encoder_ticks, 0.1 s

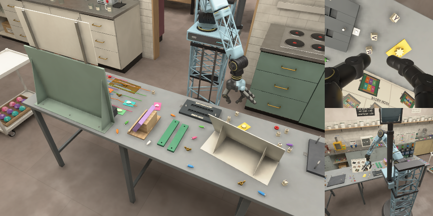R joints -14 47 29 109 -33 31 -47, 555 392 180, -3 8 -100, -35 93 8, 26, tips 0 -26 176, 30 125 157, 0 24 178, -30 125 157. Torso joints 726. Base. Camera 1829 562 1192, -66 -36 -66, -47 88 -1
1894,2583,2382,3291,1670,2397,1512,26,0,-26,176,30,125,157,0,24,178,-30,125,157,726,0,0,2048

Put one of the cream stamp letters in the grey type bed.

1896,2579,2385,3293,1672,2400,1511,26,0,-26,176,30,125,157,0,23,178,-30,125,157,701,0,0,2048
